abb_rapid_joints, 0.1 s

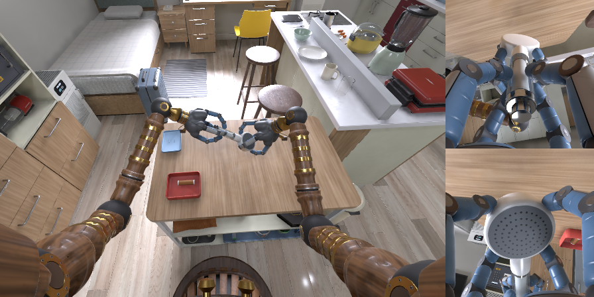R joints 22 22 -26 96 45 -96 -120, 722 -101 117, 19 59 -79, -75 61 27, 87, tips 0 -54 178, 55 -2 178, 2 52 177, -52 0 177. L joints 38 30 -50 96 72 -85 -115, 707 28 201, 11 -81 -57, 82 40 -41, 29, tips 0 24 177, 22 -4 176, -7 -24 177, -26 4 178. Torso joints 404. Base. Head 2 53. Camera 112 3 860, 60 2 -80, 3 -100 0
T_ROB_R: MoveAbsJ [22.3,22.2,-25.8,95.7,44.8,-96.3,-120.0], vmax, fine, tool0;
T_ROB_R: g_MoveTo 86.9;
T_ROB_R: Set_thumb [0.0,-54.2,178.2];
T_ROB_R: Set_index [54.9,-2.2,178.2];
T_ROB_R: Set_middle [2.0,52.3,177.3];
T_ROB_R: Set_ring [-51.7,-0.2,177.3];
T_ROB_L: MoveAbsJ [37.5,30.1,-49.6,96.2,72.1,-84.5,-114.5], vmax, fine, tool0;
T_ROB_L: g_MoveTo 28.7;
T_ROB_L: Set_thumb [0.0,23.8,176.7];
T_ROB_L: Set_index [22.1,-4.4,176.3];
T_ROB_L: Set_middle [-6.8,-24.4,177.2];
T_ROB_L: Set_ring [-25.7,4.1,177.6];
Set_torso [404.0];
Set_base [0.0,0.0,0.0];
Set_head [1.7,52.6];

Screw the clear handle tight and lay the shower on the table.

T_ROB_R: MoveAbsJ [22.2,23.1,-25.8,94.6,45.6,-97.3,-120.2], vmax, fine, tool0;
T_ROB_R: g_MoveTo 72.1;
T_ROB_R: Set_thumb [-1.0,-29.1,170.2];
T_ROB_R: Set_index [17.6,0.5,164.0];
T_ROB_R: Set_middle [1.8,13.2,160.2];
T_ROB_R: Set_ring [-12.7,-0.2,161.3];
T_ROB_L: MoveAbsJ [37.5,30.1,-49.5,96.2,72.2,-84.5,-114.5], vmax, fine, tool0;
T_ROB_L: g_MoveTo 29.7;
T_ROB_L: Set_thumb [0.0,24.6,176.5];
T_ROB_L: Set_index [23.1,-4.4,176.3];
T_ROB_L: Set_middle [-6.8,-25.4,177.2];
T_ROB_L: Set_ring [-26.7,4.1,177.6];
Set_base [0.1,0.0,0.0];
Set_head [1.8,52.5];
